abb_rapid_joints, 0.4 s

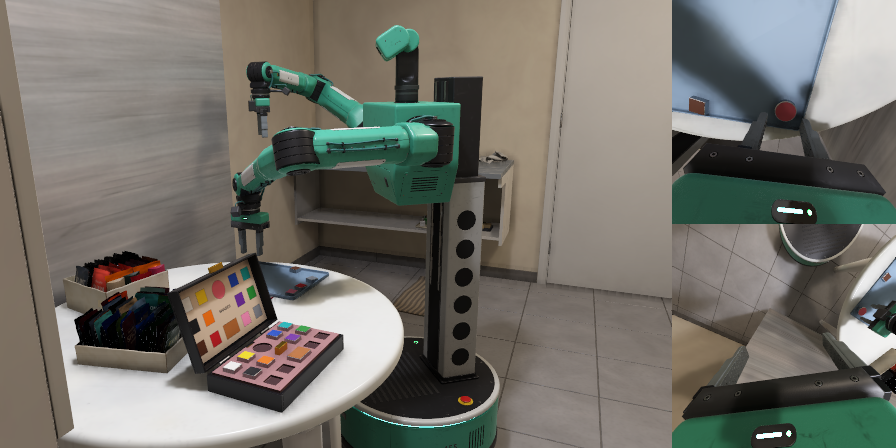R joints 139 63 -117 114 -63 98 -132, 468 -340 1106, 0 0 -100, 0 100 0, 110. L joints 92 16 -111 94 -90 70 128, 555 3 778, 0 0 -100, 77 -64 0, 48. Torso joints 551. Base. Camera 665 1563 1258, -23 -94 -25, -97 24 -1
T_ROB_R: MoveAbsJ [139.4,62.9,-116.8,114.2,-63.4,98.0,-132.0], vmax, fine, tool0;
T_ROB_R: g_MoveTo 110.0;
T_ROB_L: MoveAbsJ [91.7,15.6,-110.6,94.1,-90.1,69.8,128.4], vmax, fine, tool0;
T_ROB_L: g_MoveTo 48.2;
Set_torso [551.0];
Set_base [0.0,0.0,0.0];

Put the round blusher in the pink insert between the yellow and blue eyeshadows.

T_ROB_L: MoveAbsJ [91.3,15.7,-110.9,93.9,-90.5,69.4,128.3], vmax, fine, tool0;
